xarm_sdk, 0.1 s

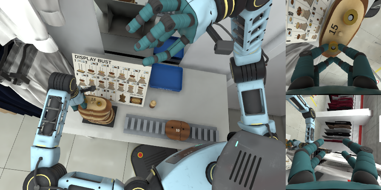R 365 142 767, -12 96 -25, -2 25 97, 44, tips 19 -30 131, 19 30 131, -19 30 131, -19 -30 131. L 487 356 269, 1 0 -100, -100 4 0, 18, tips 19 17 131, 19 -17 131, -19 -5 126, -19 6 127. Base. Camera 203 226 1006, 28 -20 -94, -35 -93 9
right.set_servo_cartesian([365.1, 141.8, 766.6, 104.8, -0.8, -173.3])
right.set_gripper_position(336)
right.move_thumb(18.6, -30.5, 131.3)
right.move_index(18.6, 29.9, 131.2)
right.move_middle(-18.6, 29.8, 130.8)
right.move_ring(-18.6, -29.9, 130.9)
left.set_servo_cartesian([487.4, 356.0, 268.8, -179.7, 0.3, -92.4])
left.set_gripper_position(136)
left.move_thumb(18.8, 16.7, 130.6)
left.move_index(18.6, -17.4, 130.7)
left.move_middle(-18.6, -4.9, 126.5)
left.move_ring(-18.6, 6.4, 126.7)
base.move(0.0, 0.0, 0.0)

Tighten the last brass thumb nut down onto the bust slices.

right.set_servo_cartesian([365.4, 141.6, 766.6, 104.8, -0.8, -173.3])
right.set_gripper_position(342)
right.move_index(18.6, 30.4, 131.2)
right.move_middle(-18.6, 30.3, 130.8)
right.move_ring(-18.6, -30.5, 130.7)
left.set_servo_cartesian([498.5, 352.4, 268.9, -179.7, 0.2, -128.4])
left.set_gripper_position(25)
left.move_thumb(18.8, 0.8, 124.5)
left.move_index(18.6, 6.8, 120.6)
left.move_middle(-18.6, 6.2, 121.4)
left.move_ring(-18.6, -3.7, 121.7)
